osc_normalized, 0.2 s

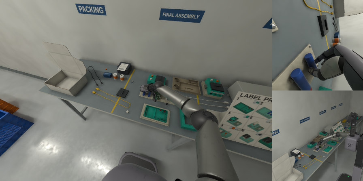R 607 100 21, 42 0 -91, 1 100 0, 5, tips 12 26 104, 13 51 105, 5 37 59, -8 34 53. Base. Camera 125 22 620, 61 19 -77, 30 -95 0

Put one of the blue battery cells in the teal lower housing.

[-0.007, -0.011, 0.149, -0.015, 0.004, 0.000, 1.00, 0.002, -0.030, 0.017, -0.002, 0.034, 0.017, 0.000, 0.001, -0.007, 0.000, 0.000, -0.010, 0.000, 0.000, 0.000]
